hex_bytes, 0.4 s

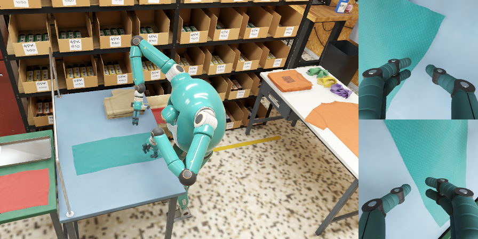R -158 1388 1553, -6 87 -49, -2 -49 -87, 24, tips 0 -21 146, 12 20 147, -12 20 146. L -46 1394 1286, -19 95 23, 70 29 -65, 24, tips 0 21 145, 12 -20 146, -12 -20 146. Base. Camera 2279, 6 65 76, 100 -10 0

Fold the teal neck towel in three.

790850804A777ACA0FCEC8008008008008008008008008007567887DD6FC75C63BCE9800800800800800800800800800800800800
